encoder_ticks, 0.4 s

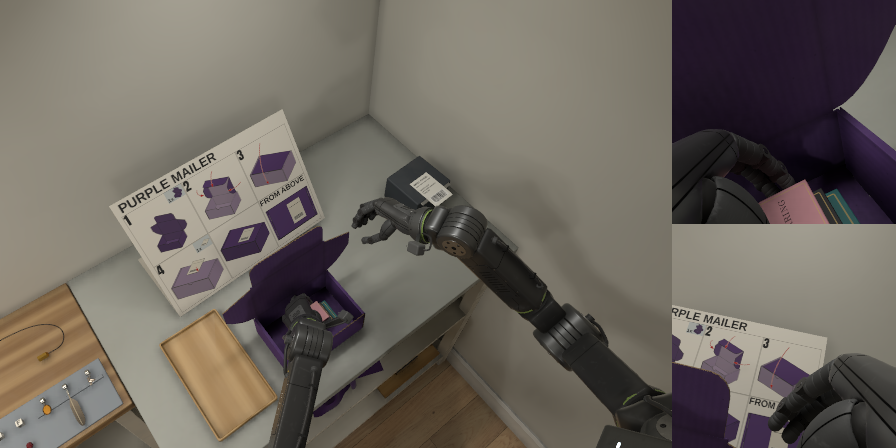R joints 43 22 -25 100 36 -65 43, 639 -88 264, 27 55 -79, 95 -3 30, 20, tips 13 22 105, 18 55 106, 3 55 105, -10 56 102, -23 58 92. L joints 40 17 -47 84 22 -60 61, 615 31 56, 6 -40 -91, -99 -14 -1, 44, tips 12 -11 105, 20 -68 105, 5 -68 105, -8 -36 47, -18 -35 43. Torso joints 761. Base. Camera 202 247 1101, 47 -30 -83, -50 -86 2
2540,2301,1759,3187,2458,1310,2534,20,13,22,105,18,55,106,3,55,105,-10,56,102,-23,58,92,2498,2246,1513,2999,2299,1366,2746,44,12,-11,105,20,-68,105,5,-68,105,-8,-36,47,-18,-35,43,761,0,0,2048

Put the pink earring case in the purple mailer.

2725,2182,1657,3006,2399,1249,2547,10,14,32,102,18,49,104,3,52,104,-10,54,102,-23,56,92,2447,2338,1549,3203,2178,1355,2804,59,12,-3,105,20,-76,105,5,-76,105,-8,-34,50,-18,-34,46,761,0,0,2048
